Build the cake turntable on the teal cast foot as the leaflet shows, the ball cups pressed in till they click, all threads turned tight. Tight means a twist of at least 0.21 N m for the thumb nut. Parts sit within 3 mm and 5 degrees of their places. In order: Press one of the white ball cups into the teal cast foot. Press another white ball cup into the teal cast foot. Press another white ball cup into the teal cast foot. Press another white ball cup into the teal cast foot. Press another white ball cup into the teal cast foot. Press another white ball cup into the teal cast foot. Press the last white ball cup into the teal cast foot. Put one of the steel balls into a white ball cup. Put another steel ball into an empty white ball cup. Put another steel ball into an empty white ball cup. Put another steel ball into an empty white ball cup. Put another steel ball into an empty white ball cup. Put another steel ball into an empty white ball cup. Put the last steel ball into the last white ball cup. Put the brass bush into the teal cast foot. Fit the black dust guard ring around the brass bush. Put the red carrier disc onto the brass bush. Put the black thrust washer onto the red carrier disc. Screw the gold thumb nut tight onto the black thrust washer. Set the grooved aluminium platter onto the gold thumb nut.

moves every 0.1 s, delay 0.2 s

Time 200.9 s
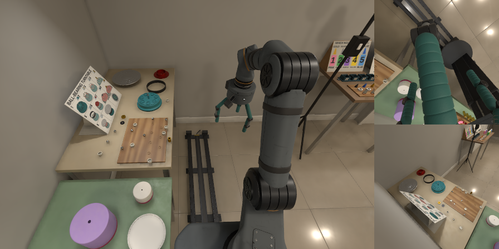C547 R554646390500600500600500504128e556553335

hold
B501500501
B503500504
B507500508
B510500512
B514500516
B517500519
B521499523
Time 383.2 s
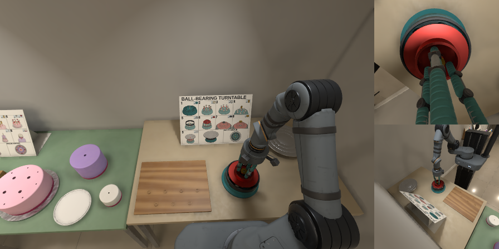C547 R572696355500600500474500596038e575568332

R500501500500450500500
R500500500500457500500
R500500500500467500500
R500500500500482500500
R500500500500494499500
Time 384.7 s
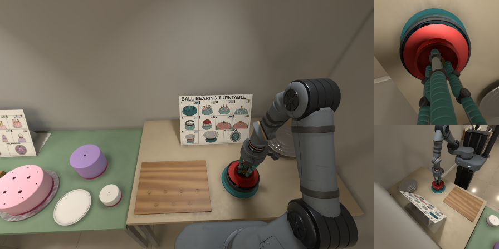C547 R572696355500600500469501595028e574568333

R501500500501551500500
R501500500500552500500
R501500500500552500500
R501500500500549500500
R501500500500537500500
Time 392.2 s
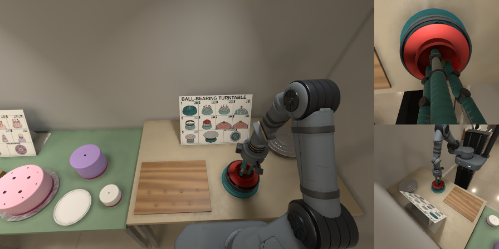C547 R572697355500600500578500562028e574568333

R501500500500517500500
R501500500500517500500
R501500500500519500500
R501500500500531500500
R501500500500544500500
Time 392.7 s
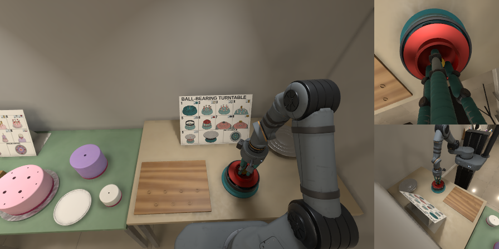C547 R572697356500600500595500531028e574568333

R501500500500551500500
R501500500500552500500
R501500500500551500500
R501500500500551500500e501501498
R501500500500552500500
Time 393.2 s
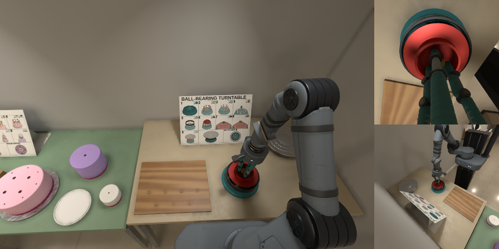C547 R572697356500600500586500449028e574568334

R501500499500552500500
R501500500500552500500
R501500500500551500500
R501500500500551500500e500500499
R501500500500552500500
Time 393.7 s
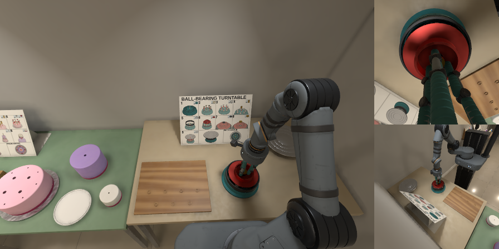C547 R572697355500600500507500400028e574568333

R501500499500552500500
R501500500500549500500
R501500500500534500500e501501497
R501500500500519500500
R501500499500512500500
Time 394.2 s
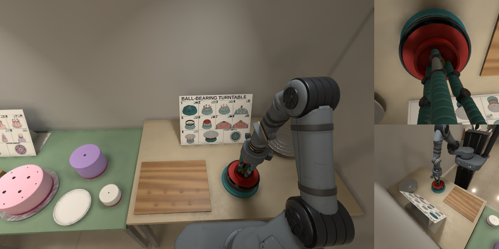C547 R572696355500600500425500434028e574567334

R501500500499510500500
R501500500499510500500
R501500500500507500510
R500500499500492499509
R500500500500476499500
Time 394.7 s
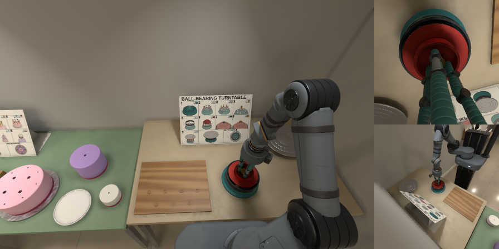C547 R572697356500600500412500453028e575568333

R500500500500462500500
R500500500500453500500
R500500500500449500500
R500500500500448500500
R500500500500448500500
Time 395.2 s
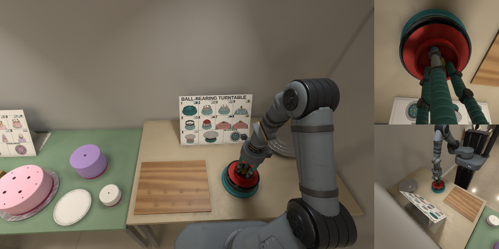C547 R572697355500600500454500411037e574568333

R500500500500449500500
R500500500500449500500
R500500500500449500500
R500500500500449500500
R500500500500449500500e501502498
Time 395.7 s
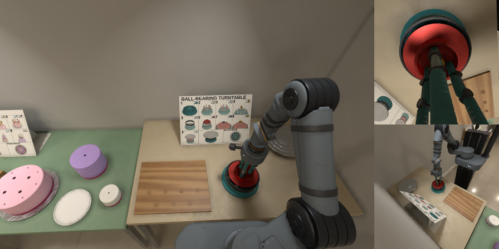C547 R572697355500600500556500417037e574568334

R500500500500448500500
R500500500500448500500
R500500500500449500500
R500500500500449500500
R500500500500449500500
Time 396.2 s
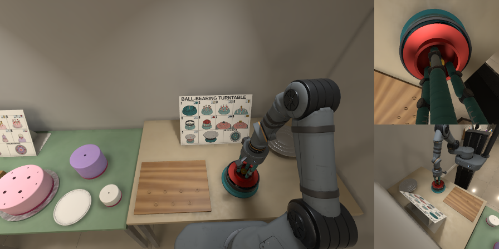C547 R572697356500600500599500490037e574568333

R500500500500449500500
R500500500500448500500
R500500500500448499500
R500500500500449499500
R500500500500449500500e501503498
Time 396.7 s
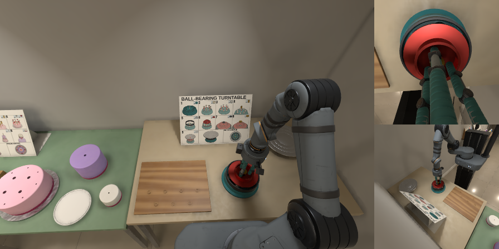C547 R572697355500600500557500582037e574568333

R500500500500449500500
R500500500500449500500
R500500500500448500500
R500500500500448500500
R500500500500449500500
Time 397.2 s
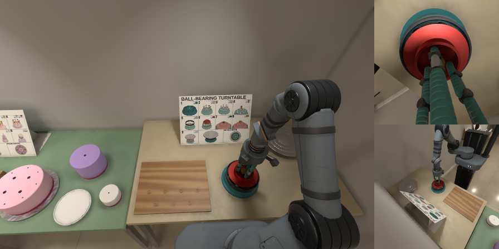C547 R572697356500600500474500597037e574568333

R500500500500451499500
R500500500500457499500
R500500500500467500500
R500500500500482500500
R501500500500494500500
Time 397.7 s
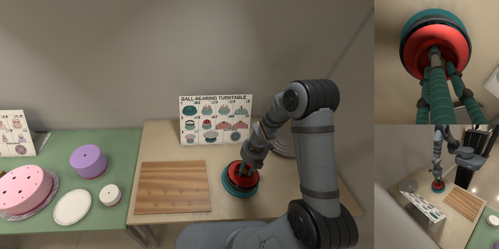C547 R572697355500600500407500537037e574568333

R500500500
hold
R500500500500502500487
R500500500500513500500
R500500500500526500500
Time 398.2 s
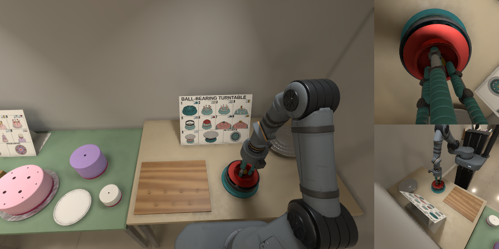C547 R572697355500600500405500532038e574568333

R500500500500539500500e501501497
R500500500500547500500
R501500500500551500500
R501500500500552500495
R500500500500552500500
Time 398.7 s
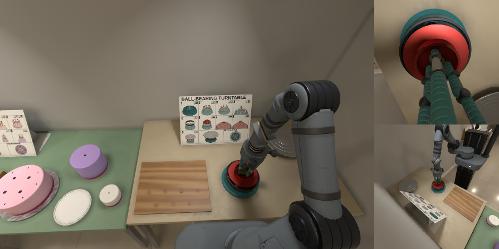C547 R572697356500600500443500582028e574569333

R501500500500551500500
R501500500500551500500
R501500500500549500500
R501500500500537500500
R501500500500525500500
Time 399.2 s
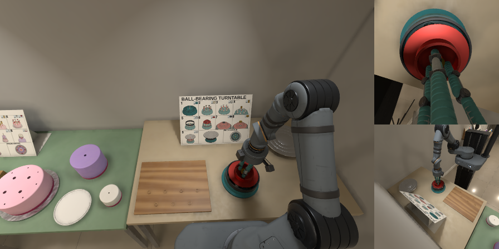C547 R572697355500600500543500590028e574569333

R501500500500519500500
R501500500500517500500e501500497
R501500500500516500500
R501500500500519500500
R501500500500531500500
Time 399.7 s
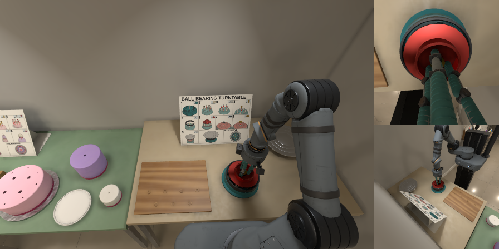C547 R572697355500600500572500569028e574568333

R501500500500544500500
R501500500500550500500
R501500500500552500500
R501500500500552500500e501501497
R501500500500551500500
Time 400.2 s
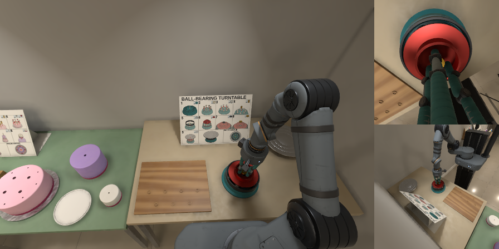C547 R572697356500600500600500505028e574568334

R501500500500551500500
R501500500500552500500
R501500500500552500500
R501500500500551500500
R501500500500551500500
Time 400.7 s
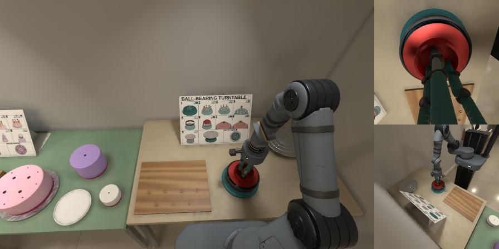C547 R572697355500600500560500420028e574568333

R501500500500552500500
R501500500500552500500e501501497
R501500500500551500500
R501500500500551500500
R501500500500550500500
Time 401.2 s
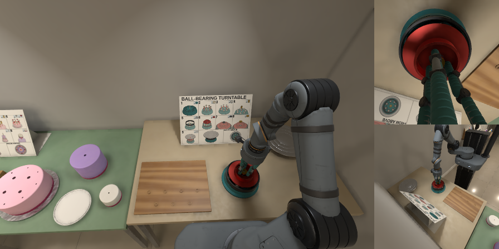C547 R572697355500600500469500405028e574568333

R501500500500543500500
R501500500500531500510
R501500500500506500500
R500500500500481500500
R500500500500462500500
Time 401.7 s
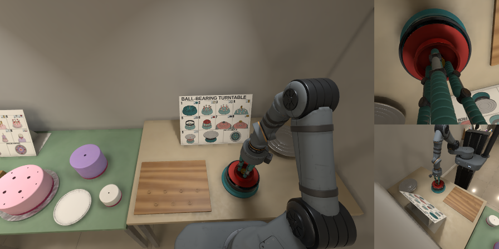C547 R572697356500600500413500450032e574568334

R500500500500452500500
R500500499500449500500
R500500500500449500500
R500500500500449500500
R499500500500449500500
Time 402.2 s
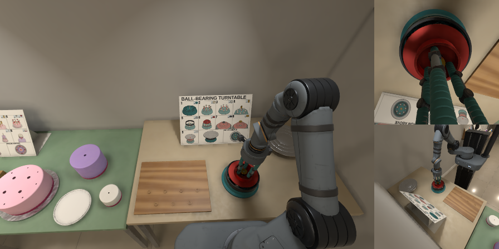C547 R572697355500600500473500404038e574568334

R499500500500448500500
R500500500500448500500
R500500500500449500500
R500500500500449500500
R500500500500449500500
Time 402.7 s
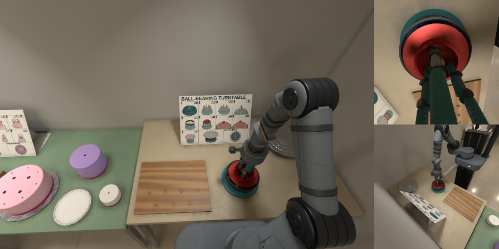C547 R572697355500600500564500423038e574568334

R500500500500449500500e501501497
R500500500500449500500
R501500500500449500500
R500500500500448500500
R500500500500448500500
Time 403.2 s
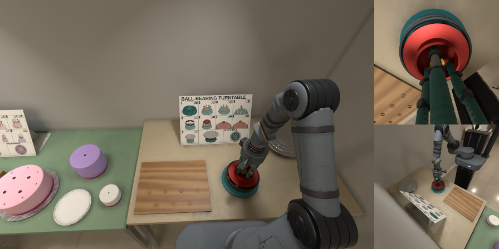C547 R572697355500600500600500509038e574568333

R500500500500449500500
R500500500500449500500
R500500500500449500500
R500500500500448500500
R500500500500448499500
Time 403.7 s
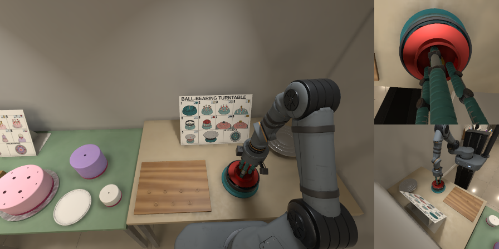C547 R572697355499600500549500587038e574568333

R500500500500449499500e499502497
R499500500500449500500
R500500500500449500500
R501500500500449500500
R500500500500450500500
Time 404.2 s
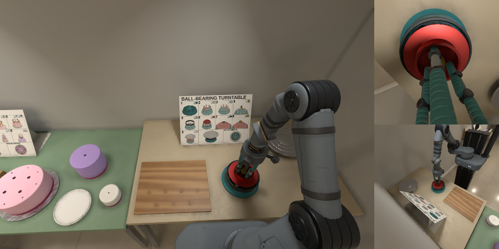C547 R572697356500600500448500585038e574569333

R500500500500457500500
R500500500500467500500
R500500500500482500500
R500500500500494500500
hold
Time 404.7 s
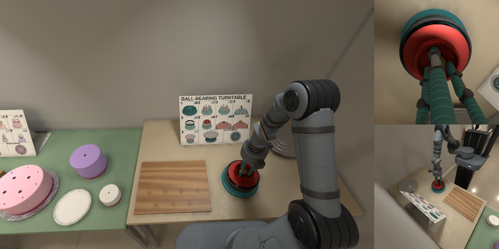C547 R572697355500600500405500532038e574569333

hold
R500500500500513500486
R500500501500528500500
R500500501500540500500
R500500500500547500500e501501497
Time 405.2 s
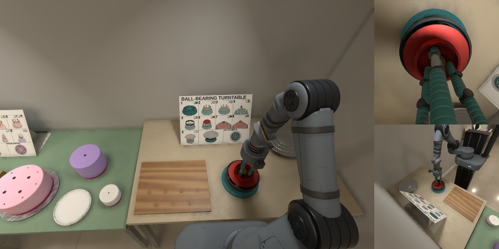C547 R572697355500600500410500544037e574568333

R500500500500551500500
R501500500500552500500
R501500500500552500494
R500500500500549500500
R500500500500537500500
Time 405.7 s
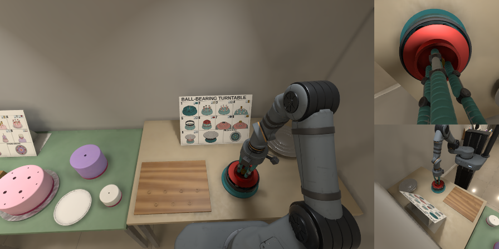C547 R572697356500600500479500598029e575569333

R500500500500524500500
R501500500500518500500
R501500500500517500500
R501500500500517500500
R501500500500519500500
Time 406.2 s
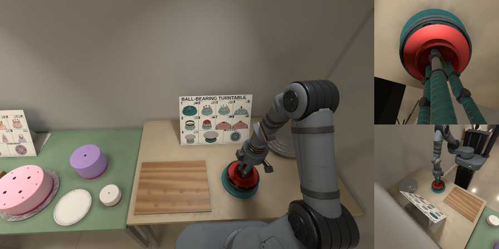C547 R572697356500600500535500594029e574569333

R501500500500531500500
R501500500500542500500
R501500500500536500500
R501500500500524500500
R501500500500518500500
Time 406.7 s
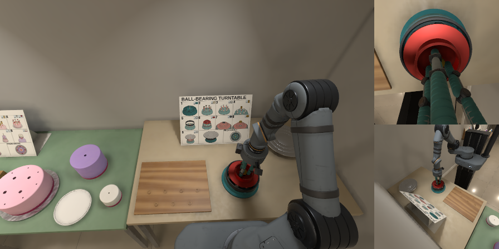C547 R572698355500600500579500561029e574569334

R501500500500517500500
R501500500500517500500e501502497
R501500500500517500500
R501500500500517500500
R501500500500517500500
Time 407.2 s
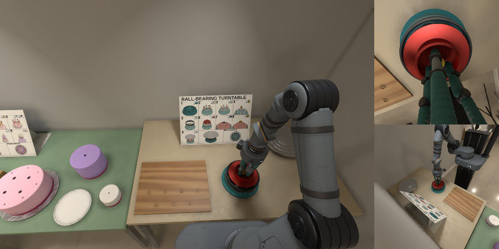C547 R572697355500600500595500531029e574569333

R501500500500517500500
R501500500500517500500
R501500500500517500500
R501500500500519500500
R501500500500531500500
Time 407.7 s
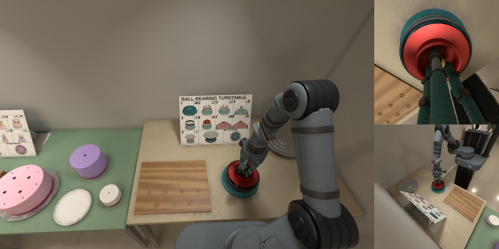C547 R572697356500600500600500499029e574569333

R501500500500544500500
R501500500500551500500
R501500500500551500500
R501500500500544500500
R501500500500537500500
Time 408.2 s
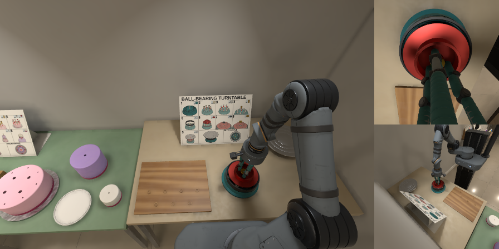C547 R572697356500600500574500432029e574569334

R501500500500534500500
R501500500500534500500
R501500500500534500500e501501497
R501500500500534500500
R501500500500534500500
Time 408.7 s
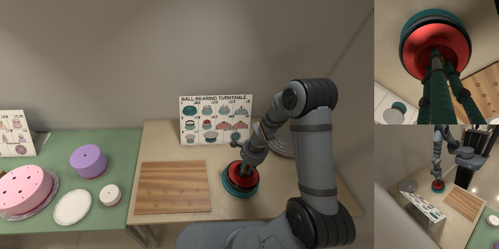C547 R572697355500600500513500401029e574568334

R501500500500532500500
R501500500500524500500
R501500500500516500500
R501500500500512500500
R501500500500511500500
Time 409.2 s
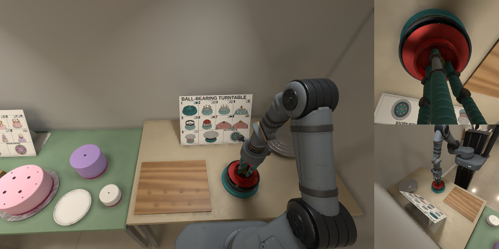C547 R572697356500600500458500409029e574568334

R501500500500511500500
R501500500500512500500
R501500500500520500500
R501500500500527500500
R501500500500524500500
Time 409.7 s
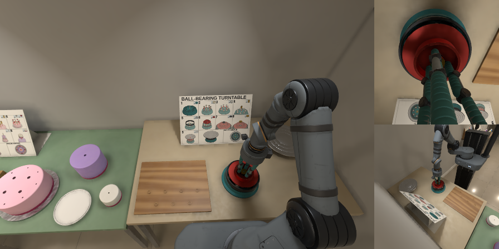C547 R572697356500600500435500424029e574568334

R501500500500516500500
R501500500500512500500
R500500500500498500500
hold
hold
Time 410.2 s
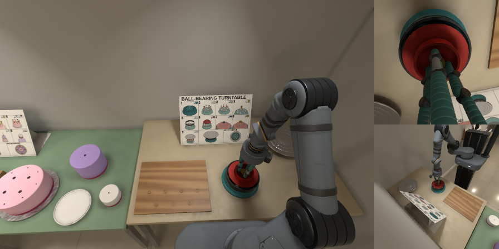C547 R572697356500600500417500445029e574568334

hold
hold
R501500500500500500490
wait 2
R500500500500503500500
R500500500500506500500
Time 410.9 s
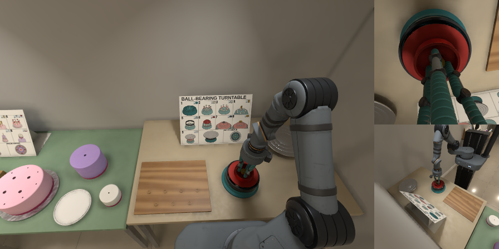C547 R572697356500600500420500440029e574568334

R500500500500508500500
R500500500500508500500
R500500500500505500500
hold
R500500500500501500500
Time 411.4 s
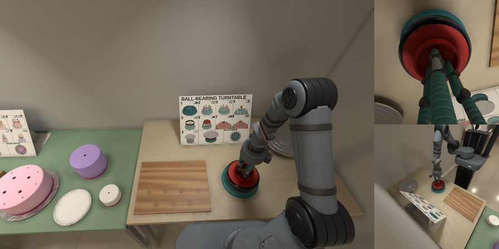C547 R572697356500600500415500448029e574568335

hold
R500500500500499500510
R500500500500487500509
R501500500500473500500
R501500500500460500500
R500500500500451500500
